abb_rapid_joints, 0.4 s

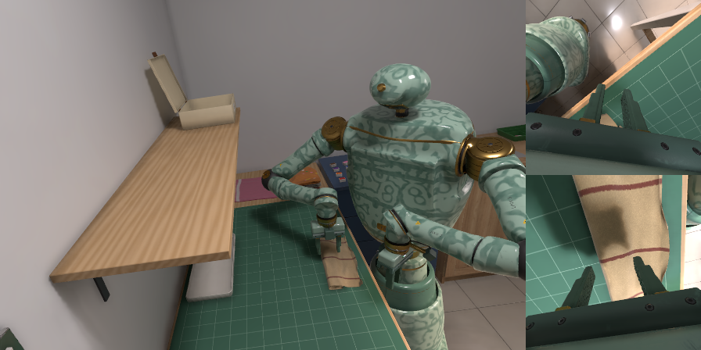R joints 56 42 -82 135 94 -119 82, 289 -142 837, 0 0 -100, -74 68 0, 59. L joints 79 37 -97 133 96 -105 38, 323 116 871, 6 -1 -100, 100 -6 6, 26. Torso joints 315. Base. Camera 1013 433 1606, -57 -70 -43, -72 68 -13
T_ROB_R: MoveAbsJ [55.8,42.1,-81.6,135.4,94.0,-119.2,81.6], vmax, fine, tool0;
T_ROB_R: g_MoveTo 58.7;
T_ROB_L: MoveAbsJ [79.4,37.0,-97.2,133.2,96.1,-105.3,37.7], vmax, fine, tool0;
T_ROB_L: g_MoveTo 25.8;
Set_torso [314.7];
Set_base [0.0,0.0,0.0];

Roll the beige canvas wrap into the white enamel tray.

T_ROB_R: MoveAbsJ [50.3,42.8,-81.6,131.6,85.5,-114.4,75.5], vmax, fine, tool0;
T_ROB_R: g_MoveTo 58.9;
T_ROB_L: MoveAbsJ [79.4,37.0,-97.2,133.2,96.1,-105.4,37.8], vmax, fine, tool0;
